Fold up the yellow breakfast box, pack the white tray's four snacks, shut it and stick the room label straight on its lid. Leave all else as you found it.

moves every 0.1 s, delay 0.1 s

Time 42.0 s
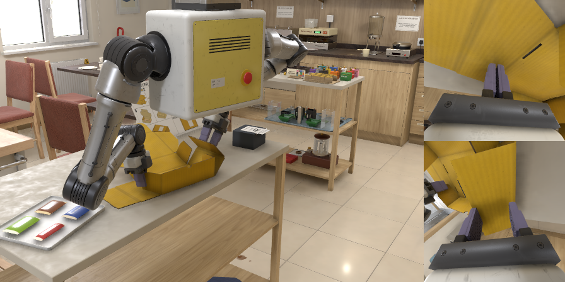C518 R501634661463586465563551558046e584549696 L443656607517598494542498591003e417624531

R521493526505500495500 L503493497509500509500
R516492529506500494472 L504492497511500511500
R507487533506500493500 L503491498511502512500
R498483535506500493500 L504491499510504513500
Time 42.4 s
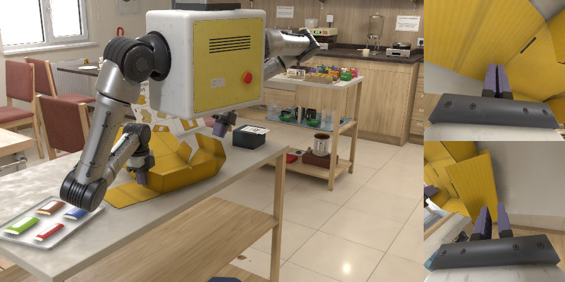C518 R510630674469591471567542562005e593544690 L444653606503600510543490590003e416623526

R484485532507500492500 L505491499510505513500
R471490526509500491500 L506491498510505513500
R461494519509500490500e452501529 L506492497510505514500
R457497515509500490500 L507493498509505514500
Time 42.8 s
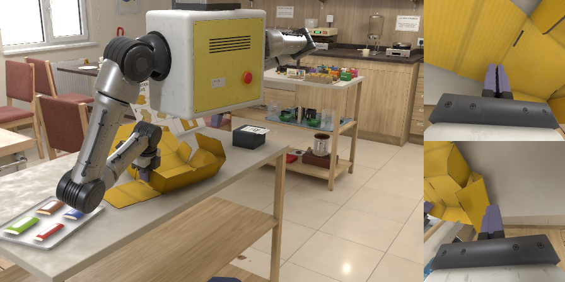C518 R504625685479596480570529565000e587544695 L446649605487596523551486585003e415622524

R454499514510500490500 L508493497509505514500
R454500512510500491500 L507493497509504514500
R456502507508499492500 L508494496509504514500
R458506502506499493500e441501512 L509494496509504514500
